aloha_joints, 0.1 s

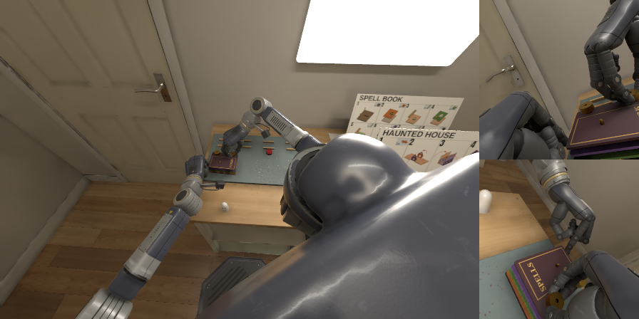R joints 73 58 -73 75 94 -84 -77, 466 -341 69, 5 6 -100, 30 95 7, 13, tips 16 33 124, 24 59 126, 6 61 125, -10 40 66, -21 39 59. L joints -5 34 -67 74 -29 -32 79, 504 -221 54, 37 -49 -79, -75 35 -57, 0, tips 21 -44 80, 18 -46 124, 6 -43 74, -10 -40 66, -22 -39 60. Torso joints 572. Base. Head -41 52. Camera 90 -52 626, 46 -41 -79, -66 -75 0
[-0.088, 0.592, -1.171, 1.290, -0.507, -0.557, 1.376, 0.00, 0.021, -0.044, 0.080, 0.018, -0.046, 0.124, 0.006, -0.043, 0.074, -0.010, -0.040, 0.066, -0.022, -0.039, 0.060, 1.271, 1.012, -1.277, 1.306, 1.641, -1.473, -1.352, 0.13, 0.016, 0.033, 0.124, 0.024, 0.059, 0.126, 0.006, 0.061, 0.125, -0.010, 0.040, 0.066, -0.021, 0.039, 0.059, 0.572, 0.000, 0.000, 0.000, -0.720, 0.902]

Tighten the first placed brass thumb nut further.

[-0.087, 0.591, -1.171, 1.292, -0.507, -0.559, 1.375, 0.00, 0.021, -0.044, 0.080, 0.017, -0.048, 0.125, 0.006, -0.043, 0.074, -0.010, -0.040, 0.066, -0.022, -0.039, 0.061, 1.379, 0.941, -1.296, 1.457, 1.514, -1.348, -1.064, 0.00, 0.016, 0.043, 0.121, 0.023, 0.053, 0.124, 0.006, 0.055, 0.123, -0.010, 0.040, 0.065, -0.021, 0.039, 0.058, 0.572, 0.000, 0.000, 0.000, -0.719, 0.902]
